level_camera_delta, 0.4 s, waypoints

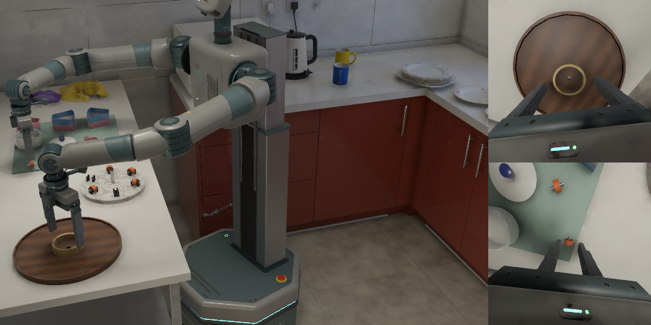R -806 1039 1983, 0 100 0, 42 -1 -91, 44. L -537 1042 1468, 0 100 0, 79 0 -61, 120. Base. Camera 1104, 0 48 88, 100 0 0

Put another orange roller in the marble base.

R497538500501503501500 L500500500 B500500500
